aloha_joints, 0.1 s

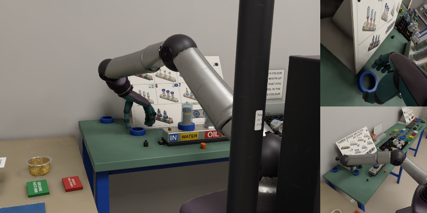R joints -17 53 -1 51 -36 86 107, 681 63 39, 0 0 -100, 8 -100 0, 63, tips 15 8 124, 21 85 125, 4 87 125, -12 87 121, -27 88 110. Torso joints 584. Base. Camera -508 519 409, 88 -41 -23, -41 -91 2
[-0.288, 0.926, -0.011, 0.882, -0.621, 1.499, 1.876, 0.66, 0.015, 0.008, 0.124, 0.021, 0.085, 0.125, 0.004, 0.087, 0.125, -0.012, 0.087, 0.121, -0.027, 0.088, 0.110, 0.584, 0.000, 0.000, 0.000]

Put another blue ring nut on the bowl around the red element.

[-0.290, 0.940, -0.015, 0.908, -0.620, 1.466, 1.900, 0.58, 0.015, 0.013, 0.124, 0.021, 0.081, 0.125, 0.004, 0.084, 0.125, -0.012, 0.084, 0.121, -0.028, 0.087, 0.110, 0.584, 0.000, 0.000, 0.000]
